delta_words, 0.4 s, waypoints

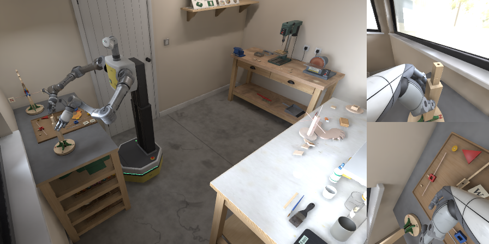R -1153 1054 1603, 55 7 -83, -45 86 -23, 26, tips 15 21 122, 17 80 124, 6 47 80, -11 43 71. L -946 1009 1302, -61 78 -15, -25 0 97, 24, tips 15 -30 134, 26 -70 135, 7 -71 135, -11 -46 60. Base. Camera 2081, 0 59 81, 100 0 0

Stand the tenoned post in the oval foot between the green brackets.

R right 0 open 1t500500500i500500500m500500500r500500500 L right 1 down 5 near 1 tipleft 1 close 15t501472490i498514495m499514494r500501501 B500500500
